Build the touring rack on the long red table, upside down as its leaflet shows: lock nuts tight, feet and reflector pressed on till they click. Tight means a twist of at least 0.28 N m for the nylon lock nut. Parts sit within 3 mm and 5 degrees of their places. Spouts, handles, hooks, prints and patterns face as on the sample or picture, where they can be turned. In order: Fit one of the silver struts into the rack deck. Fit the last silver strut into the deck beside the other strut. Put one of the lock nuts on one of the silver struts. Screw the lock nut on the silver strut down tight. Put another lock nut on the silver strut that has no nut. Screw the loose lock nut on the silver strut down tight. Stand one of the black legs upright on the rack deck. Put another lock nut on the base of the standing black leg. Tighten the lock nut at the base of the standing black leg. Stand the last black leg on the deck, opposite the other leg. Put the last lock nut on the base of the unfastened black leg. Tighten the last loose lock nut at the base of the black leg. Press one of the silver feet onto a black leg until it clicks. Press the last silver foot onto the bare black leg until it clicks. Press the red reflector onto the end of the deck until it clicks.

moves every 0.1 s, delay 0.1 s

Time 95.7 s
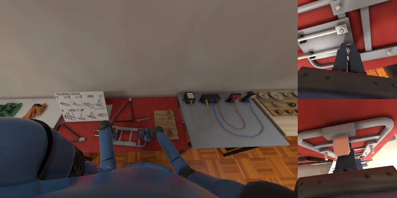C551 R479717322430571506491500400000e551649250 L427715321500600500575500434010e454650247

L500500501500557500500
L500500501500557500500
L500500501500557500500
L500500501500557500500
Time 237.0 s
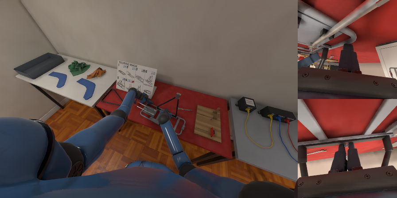C551 R543690371527567570407500536009e551649254 L510692395570571501499499600000e459623319

R501502501499509500500
R502502501500516500500
R502503501500519501500
R501503501500518501500
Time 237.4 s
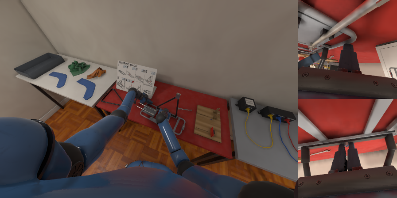C551 R544690371536567565413500549009e550648257 L510692395570571502499499600000e459623319

R501502501500512500500
hold
hold
R500502501499501501510
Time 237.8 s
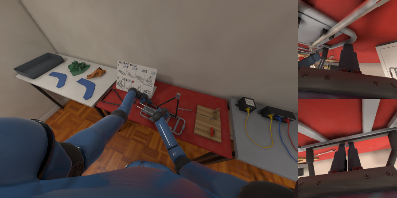C551 R544690371544567560420500560009e547646262 L510692395570571501499499600000e459623319

R500502501499501501506
hold
R500502501500501500500
hold
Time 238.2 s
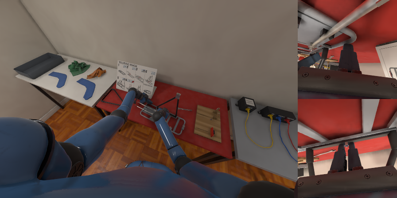C551 R544690371544567560420500560018e547646262 L510692395570571501499499600000e459623319

hold
hold
hold
R498501497 L499496499500500501500
R494498492 L498487500501500501500
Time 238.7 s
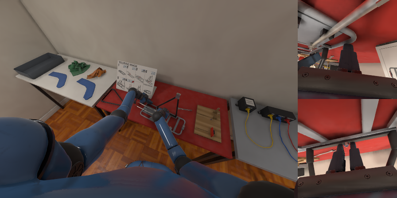C551 R544690370545567559420500560015e547646262 L510692394570571501499499600000e459623319

R490495487 L490480502503501504500
R487492483 L478481502504503509534
R489493484 L459487504507504515500
R492495489 L443494506509505521500
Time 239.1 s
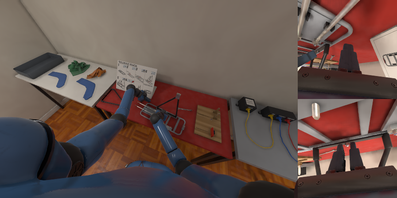C552 R539688364545567559420500560015e547647257 L503684395563578503502494600000e458628314

R496498495 L436498506508504524500
R498500499 L433499506506502524500
L433500505505500524500
L433501505505499524500
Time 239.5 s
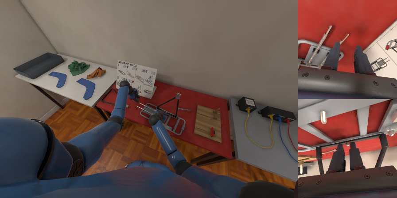C552 R538687362545567559420500560015e547648255 L474683398533594511510485598034e453630311

L432502504504499524500
L432503503502499524500
L431503502501499525500
L432502501501499525500
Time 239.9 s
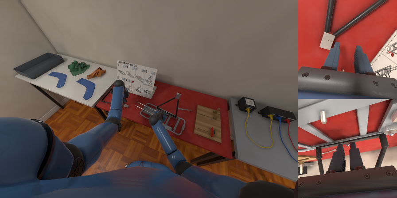C552 R538687362545567559420500560015e547648256 L445684399498599516514484598034e449631310

L432501500500500525500
L433500498498501525500
L437498498497502524500
L445497497497504522500
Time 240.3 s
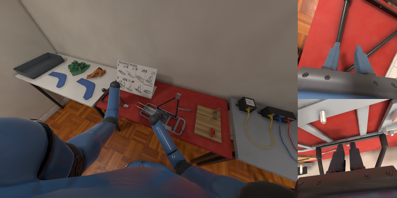C552 R538687362545567559420500560015e547648256 L415684399463592515519492598034e446631310

L461497497497504517500
L476498498498502511500
L489499499499501506500
L497500500
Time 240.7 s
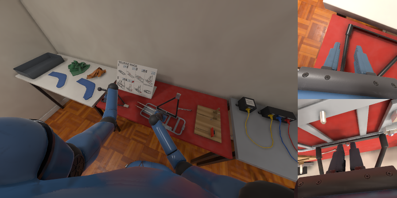C552 R538687362545567559420500560015e547648256 L400683398444582514524500597034e443630311

hold
L500500500
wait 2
R500499499
R500499498
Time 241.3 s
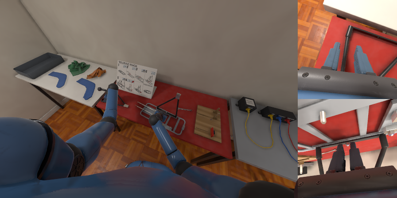C552 R538687362545567559420500560015e547648256 L400683398444582514525500597034e443630311

hold
hold
hold
L499506500
L499514500
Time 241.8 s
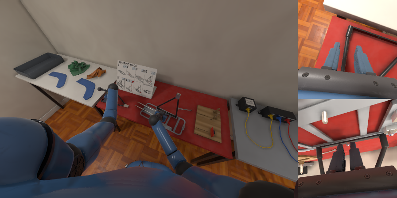C552 R538687361545567559420500560015e547648255 L400683398444582514525500597034e443630311

L499520500
L499523500500500499500
L500519500
R500499500 L500512500500500500466
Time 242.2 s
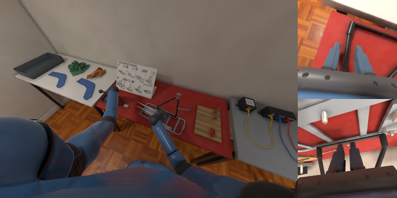C552 R538687361545567559420500560015e547648255 L400691398445582514524500597034e443629312

hold
L501501500
hold
hold
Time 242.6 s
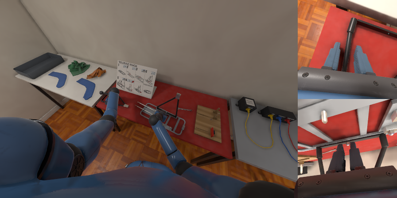C552 R538687362545567559420500560015e547648255 L400695398445582514524500597027e443629313

R500500500
hold
hold
R502497498500502503500 L500494500
R504494494499504508500 L500488500
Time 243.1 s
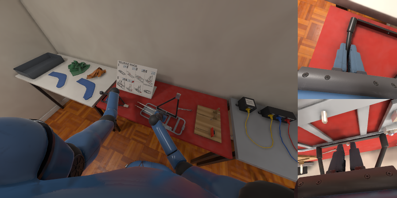C552 R538687361544567559420500561015e547648255 L400694398445582514524500597010e443629313

R507489488497507514500 L500482500
R509483483496509519500 L500476500
R507478480496509522500 L500470500
R503476480496507523500 L500469500
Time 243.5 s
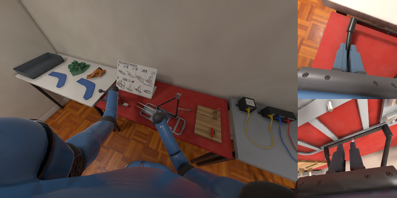C552 R540682357536577553428487568015e550649253 L400688398445582514525500597010e443630312

R501480483497504517500 L500476500
R500486489498502511500 L500484499
R500494495 L500492500
R500498499
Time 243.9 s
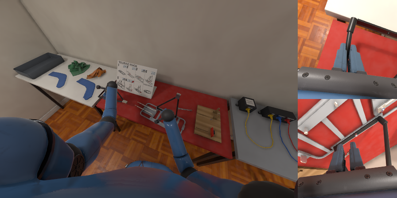C552 R541674350517586547438472573015e553649250 L400677398444582514525500597010e443630311

hold
hold
R500500499
B499496501
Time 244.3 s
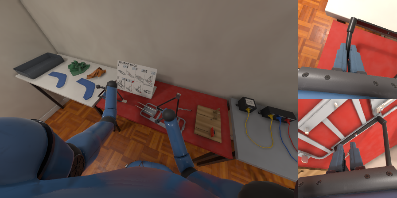C552 R541673350517587547439472574015e553649250 L400677398444582514524500597010e443630311

B496489504
B494481507
B492473509
B490466511
